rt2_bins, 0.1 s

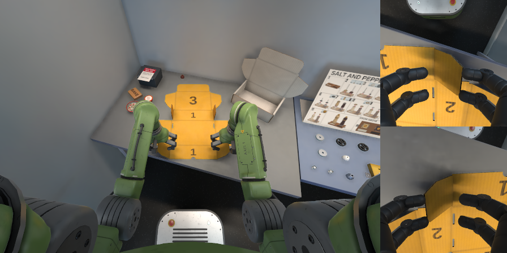R 427 -156 53, 1 9 -100, 1 100 9, 45, tips 18 -32 131, 18 29 131, -18 29 131, -18 -31 131. L 431 123 52, 0 -10 -100, 1 100 -10, 45, tips 19 32 131, 18 -29 130, -18 -29 130, -18 31 130. Base. Head 0 57. Camera 100 0 729, 55 0 -84, 0 -100 0

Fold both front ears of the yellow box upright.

0 128 134 132 128 128 128 181 128 128 128 128 128 128 128 128 128 128 128 128 128 122 131 128 128 128 181 128 128 128 128 128 128 128 128 128 128 128 128 128 128 128 128 128
